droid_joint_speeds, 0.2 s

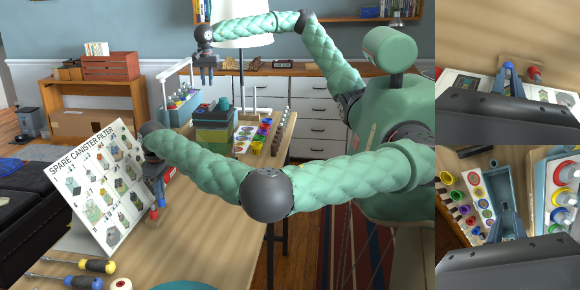R joints -11 121 20 105 -59 87 -49, 647 -536 276, 0 0 -100, 95 -31 0, 22. L joints 98 29 -95 90 -83 89 -139, 842 56 66, 0 0 -100, 33 94 0, 13. Torso joints 594. Base. Camera 699 1214 717, -4 -92 -39, -100 7 -5

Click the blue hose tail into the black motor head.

[0.00, 0.00, 0.00, 0.00, 0.00, 0.00, 0.00, 0.80, 0.09, -0.01, -0.02, -0.02, 0.07, 0.03, -0.01, 1.00, 0.004, 0.000, 0.000, 0.00]
